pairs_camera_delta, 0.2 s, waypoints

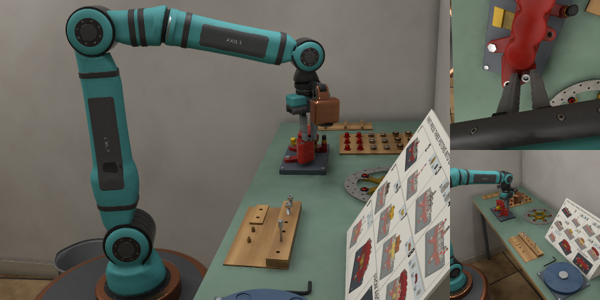R 234 -39 1307, 9 94 32, 96 -17 22, 16. Camera 505, -9 -94 -32

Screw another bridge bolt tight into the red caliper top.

position x=+6 y=+2 z=-6 rotation rx=-0.1 ry=+0.1 rz=+0.2 grip=-1
